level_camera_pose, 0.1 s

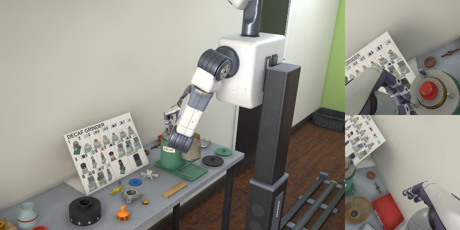R 201 566 1971, 0 100 0, -99 0 16, 96, tips 15 -12 123, 21 106 124, 4 106 125, -13 107 122, -28 104 102. L 20 714 1712, 0 100 0, 91 0 -42, 2, tips 15 -37 124, 24 -54 125, 6 -55 125, -10 -43 56, -22 -42 51. Base. Camera 961, 1 36 93, 100 -3 0
R550641743500600500401500516096t500500500i500500500m500500500r500500500l500500500 L505679678500600500591500458002t500500500i500500500m500500500r500500500l500500500 B500500500

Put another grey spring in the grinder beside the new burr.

L505680678500600500591500459000t501490497i499505498m500506497l501501501
